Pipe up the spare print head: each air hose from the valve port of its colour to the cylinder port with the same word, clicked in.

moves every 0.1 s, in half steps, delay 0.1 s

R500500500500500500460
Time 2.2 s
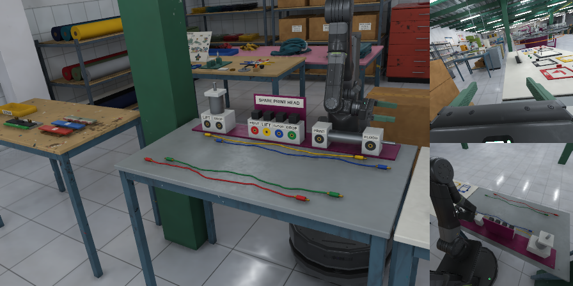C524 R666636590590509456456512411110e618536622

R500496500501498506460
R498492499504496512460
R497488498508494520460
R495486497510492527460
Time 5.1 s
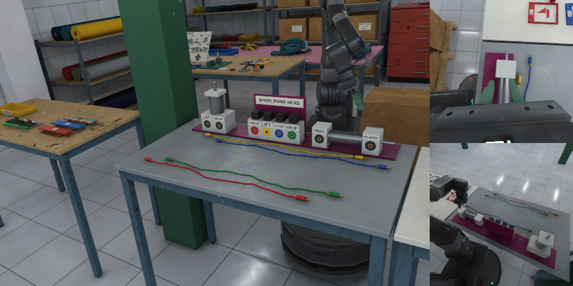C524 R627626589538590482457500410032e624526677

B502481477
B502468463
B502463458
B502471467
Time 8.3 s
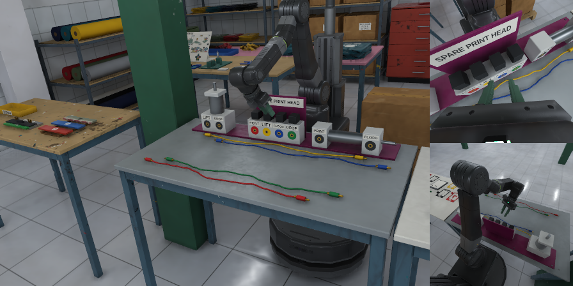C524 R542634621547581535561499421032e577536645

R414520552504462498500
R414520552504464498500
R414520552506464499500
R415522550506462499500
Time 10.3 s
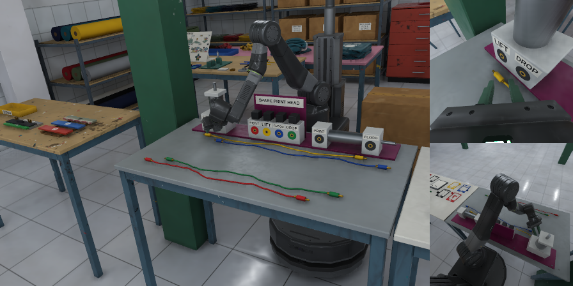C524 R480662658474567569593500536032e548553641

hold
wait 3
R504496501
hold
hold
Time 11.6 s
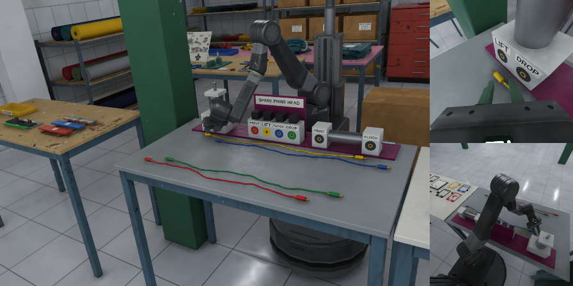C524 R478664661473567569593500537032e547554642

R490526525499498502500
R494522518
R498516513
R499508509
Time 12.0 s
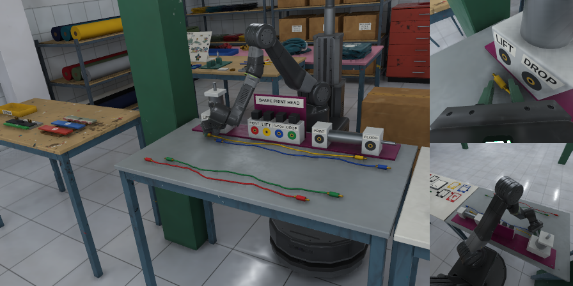C524 R476669664472567568593500538032e543556643

R501504506
hold
R503500502500500500469
hold
hold
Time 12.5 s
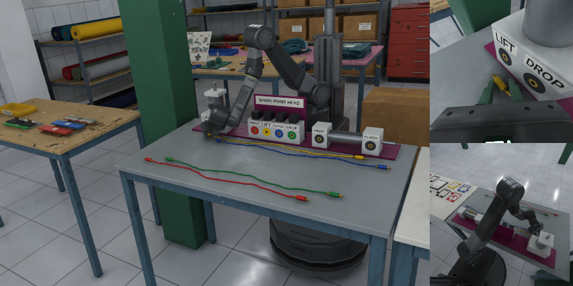C524 R476670665472567568592500538031e542557643

hold
hold
hold
hold
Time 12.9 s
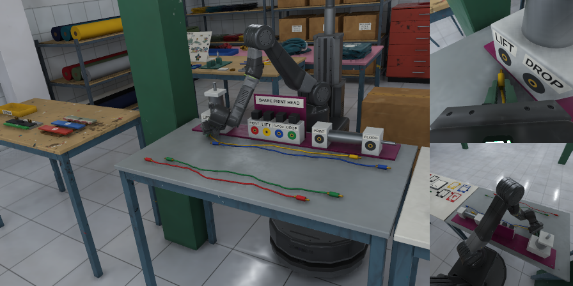C524 R476670665472567568592500538014e542557643

hold
R500488500500504500500
R498474499500508500500
R495466497500520500500
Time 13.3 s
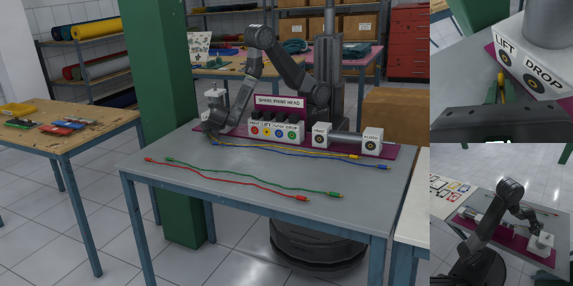C524 R476668665474567569594500535014e543556643

R492464494500530500500
R488468489500534500500
R485472490500534500500
R484476488500534500500
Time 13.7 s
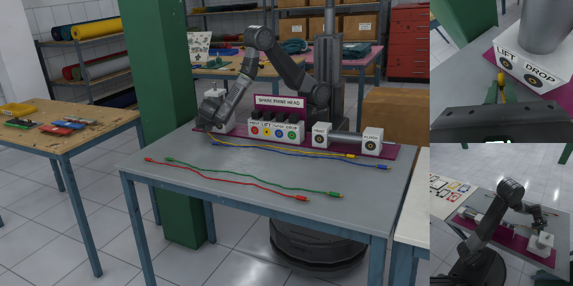C524 R472660663493568573600500509014e541559642

R482480487500534500500
R481484489500534500500
R481488489500534500500
R483492493500534500500
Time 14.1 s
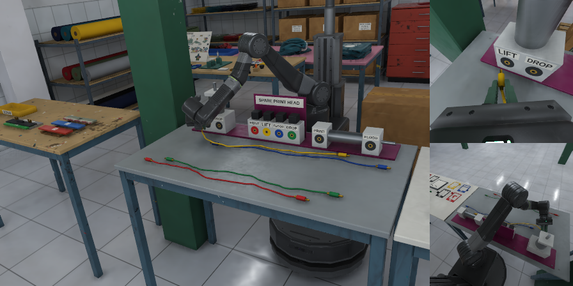C524 R468658660513568572599500483014e534566641

R486494495500534500500
R490498500500534500500
R497500505500534500500
R503504510502534501500
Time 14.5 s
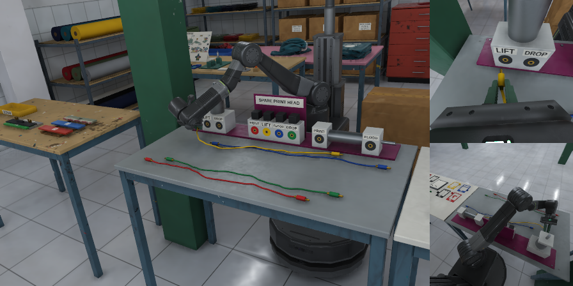C524 R466658660529568568592499461014e527574642

R510504514502532501500
R513506516500522500500
R513504516499512502500
R511502513
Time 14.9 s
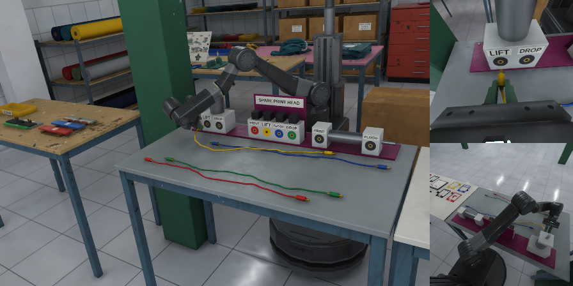C524 R468659664540568562584500445014e524577645

hold
hold
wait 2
R507498510506500495500
R513498519514500490500
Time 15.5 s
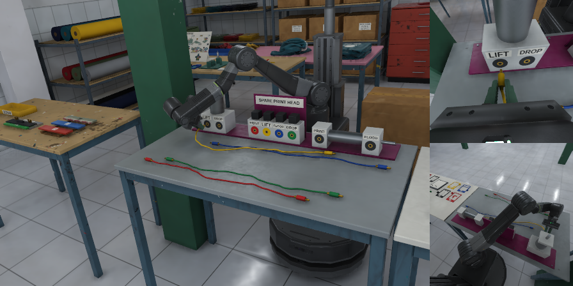C524 R468659664540567562584500446014e523577645

R515498520512500494500
R514498518
R513498516
R511498515500500500500
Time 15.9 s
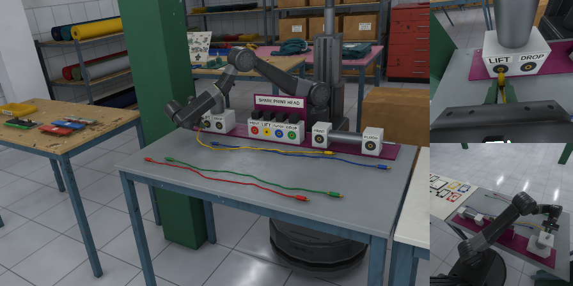C524 R470659668542562566584500446014e523577646

hold
hold
R500498497
R492498484
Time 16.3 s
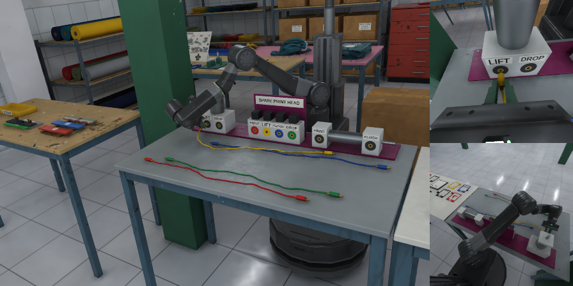C524 R470659668543562566584500446014e523577646

R488500479
R489500480
R495500489
hold
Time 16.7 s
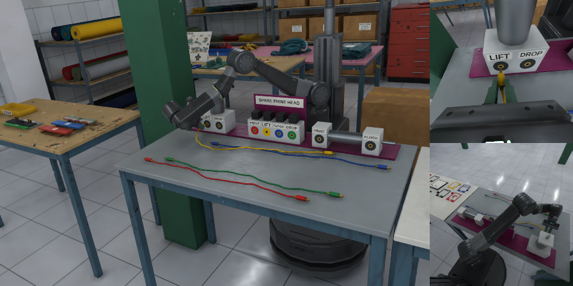C524 R468659664543561566584500446014e522580644

hold
R509498509
R513496516
R514496518
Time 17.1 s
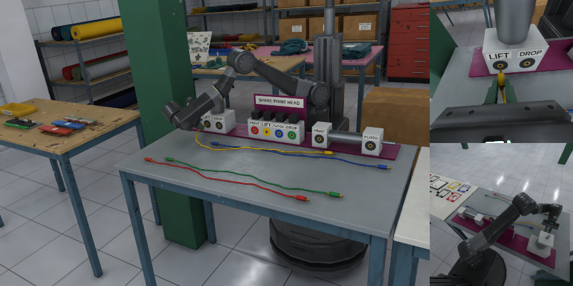C524 R469659666543561566584500446014e522579644

R513498516
R511498515
R511498513
R509498511
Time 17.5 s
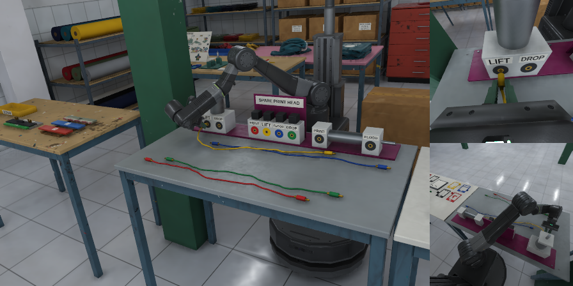C524 R471660668542562566584500446014e524576646

hold
hold
hold
R509496511
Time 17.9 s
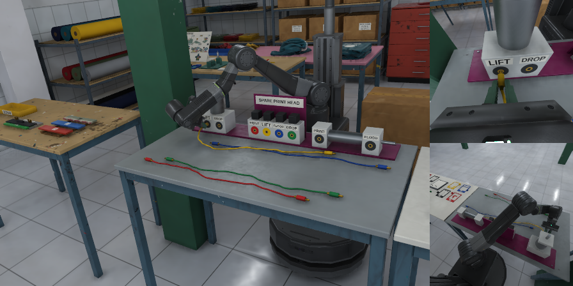C524 R471660669542562566584500446014e524576646

R514496518502500497500
R515496520
R517496522505502496500
R519498526
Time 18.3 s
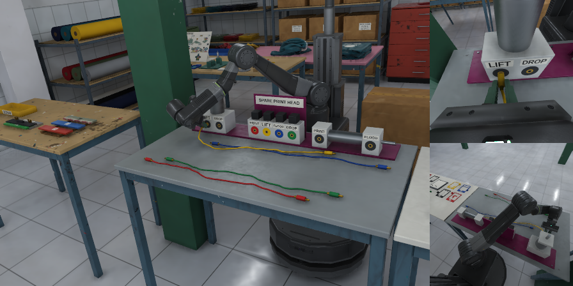C524 R472659670542562566584500446014e524575647

R519498528
hold
R517498522505502496500
hold
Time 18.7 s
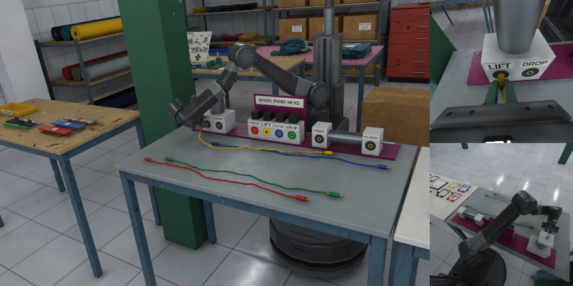C524 R472659671542562566584500446014e525574647

hold
R507498507504502498500
R499498494501500498500
R497498493
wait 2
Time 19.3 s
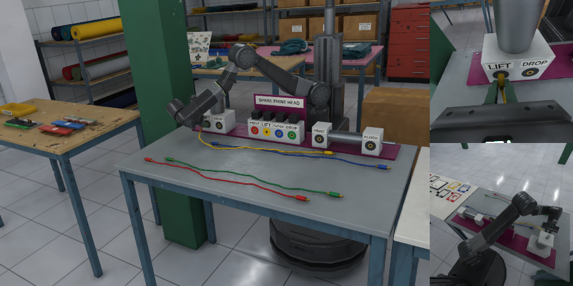C524 R472659671543562566584500445014e524576647

R500498500
R502498504500500500518
hold
hold
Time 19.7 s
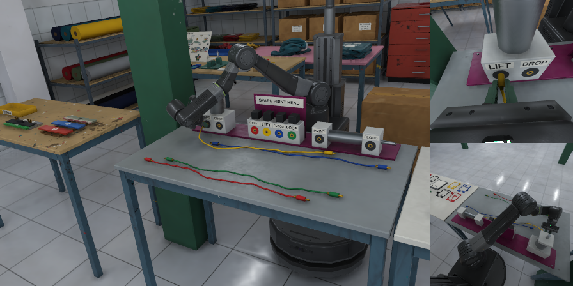C524 R472660671543561566584499445014e524576647

hold
hold
hold
hold
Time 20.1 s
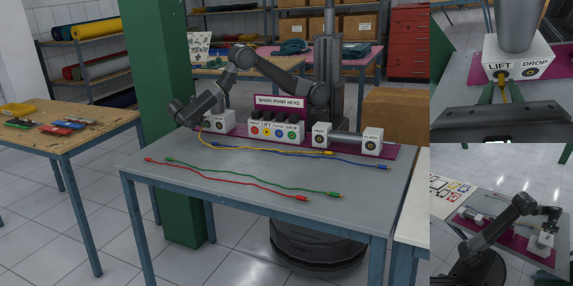C524 R472660671543561566584499446032e524576647

hold
R501482488
R500468473498502503500
R510462455489510509500
R524462441482518514500
R545462429484522513500
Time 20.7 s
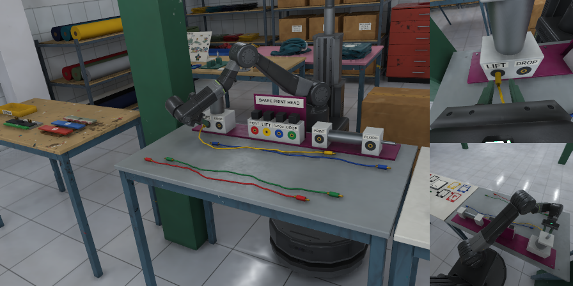C524 R473653664543567560581500441032e528570646

R562466423486524510500
R573474424490522507500
R580480429494520505500
R583484431497520505500
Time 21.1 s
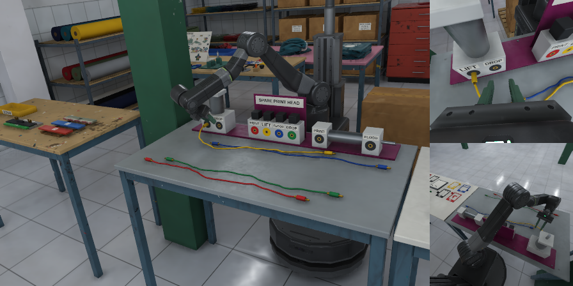C524 R487647647547575547571500429032e539560643

R586486434498518503500
R589490436497516500500
R590494439497516500500
R590498439500518500500
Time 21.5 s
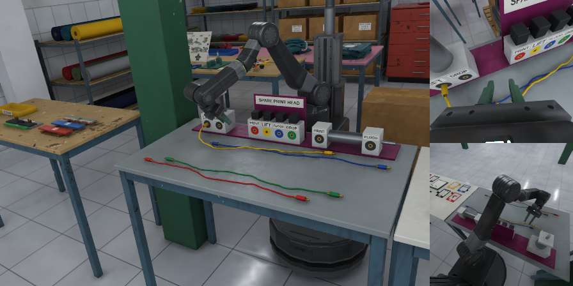C524 R507645631551577538560500420032e551552640

R592498440501516498500
R592500443501516498500
R593502445500516497500
R593504445500516497500
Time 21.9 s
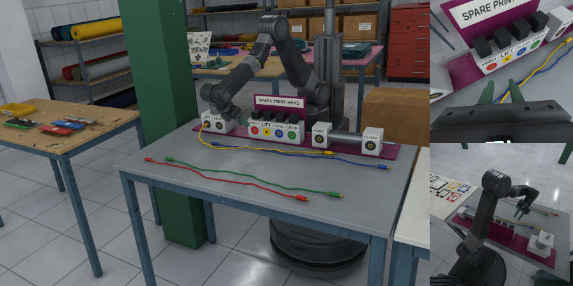C524 R527645619556576533550500413032e560547637

R593506445501516498500
R594508447502514497500
R593510448501514496500
R593512448501516496500
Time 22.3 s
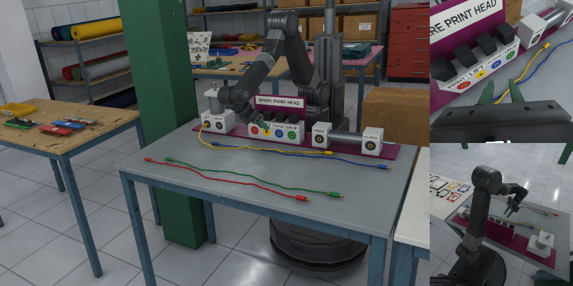C524 R545647608560575528541501409032e569544634

R594514451501518496500
R595518452500518493500
R595520452500518493500
R594524454502518494500
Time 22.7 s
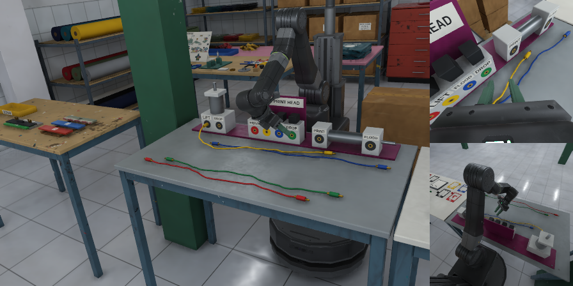C524 R568651596567571520528500404032e576543631

R593528458501520491500
R591534462500524490500
R583540466500526490500
R561538480501522491500
